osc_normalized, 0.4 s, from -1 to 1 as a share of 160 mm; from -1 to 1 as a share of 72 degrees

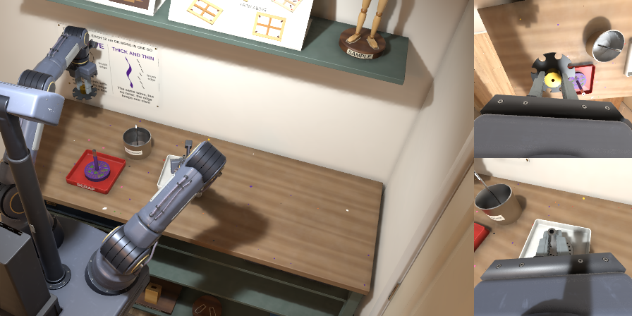R 589 -107 96, 68 45 -57, 55 -83 0, 12. L 597 323 263, 0 1 -100, -8 -100 -1, 31. Base. Camera -615 -737 1520, 66 23 -72, 41 -91 8

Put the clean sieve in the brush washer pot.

[0.002, 0.006, 0.098, 0.000, 0.000, 0.000, 1.00, 0.000, 0.000, 0.000, 0.000, 0.000, 0.000, 0.99, 0.000, 0.000, 0.000]
